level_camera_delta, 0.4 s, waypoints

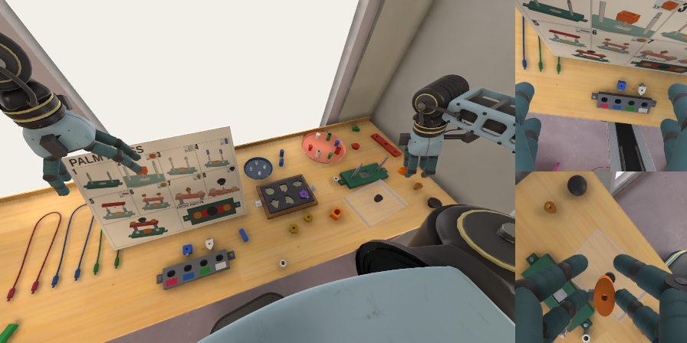R 450 433 348, 32 94 -12, -35 0 -94, 21, tips 19 -19 131, 19 19 131, -19 20 132, -19 -20 132. L -320 315 244, 0 100 0, 91 0 42, 112, tips 19 66 131, 19 -66 131, -19 -66 131, -19 66 131. Base. Head -25 52. Camera 633, 0 79 61, 100 0 0

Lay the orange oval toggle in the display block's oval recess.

R400496523499408501501t500500501i500501500m500494498r500505498 L500500500500500500500 B500500500
